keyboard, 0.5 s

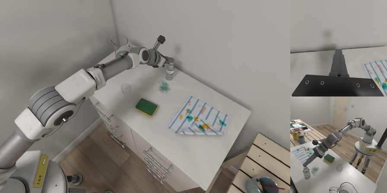R 114 576 584, 62 60 50, 63 0 -78, 0. Camera 724, -3 84 54, 100 3 0

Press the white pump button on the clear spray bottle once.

> a1 f15 s1
